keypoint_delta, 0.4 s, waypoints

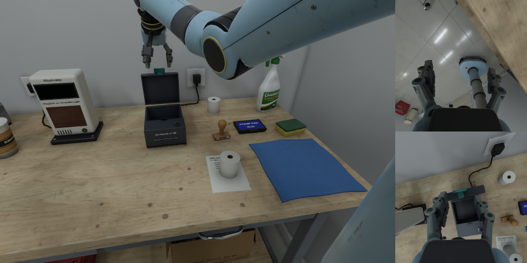R -136 190 720, -7 86 50, 100 8 0, 58. L -582 201 31, 0 100 0, 58 0 81, 104. Camera 428, 0 55 83, 100 0 0

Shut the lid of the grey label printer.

R494523531501500500501500500 L500500500
